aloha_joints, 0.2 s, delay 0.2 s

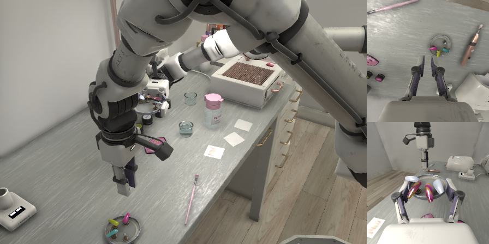R joints 93 -19 35 88 -94 58, 609 163 142, -40 91 0, 91 40 0, 75. L joints 146 26 111 -35 -37 23, 498 375 107, 0 -2 -100, -15 99 -2, 16. Torso joints 537. Camera 126 733 610, 45 -69 -56, -84 -54 0
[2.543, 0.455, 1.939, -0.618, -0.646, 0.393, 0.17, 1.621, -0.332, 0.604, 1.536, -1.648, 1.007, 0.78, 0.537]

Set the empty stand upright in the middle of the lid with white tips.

[2.527, 0.707, 1.973, -0.995, -0.682, 0.528, 0.17, 1.619, -0.330, 0.601, 1.535, -1.652, 1.008, 0.68, 0.537]
